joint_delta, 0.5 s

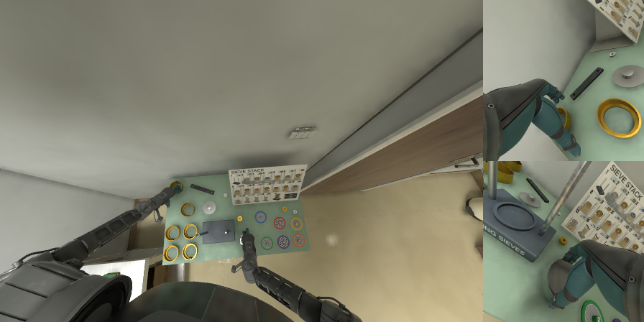R joints -5 17 -83 66 -53 -47 99, 132 -38 810, 0 -6 -100, 95 32 -2, 75, tips 15 2 126, 24 92 126, 6 93 125, -10 40 63. L joints -28 49 -23 80 -75 0 113, 256 434 885, 2 5 -100, -96 26 -1, 95, tips 15 9 124, 24 -101 126, 6 -101 125, -10 -40 66. Torso joints 708. Base. Head 14 69. Camera 214 14 1846, 35 9 -93, 25 -97 0

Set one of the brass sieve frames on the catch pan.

R500499500498498500502485t500517500i499491500m500491499r500501495 L624364657286510728253499t500499500r500500500 B500500500
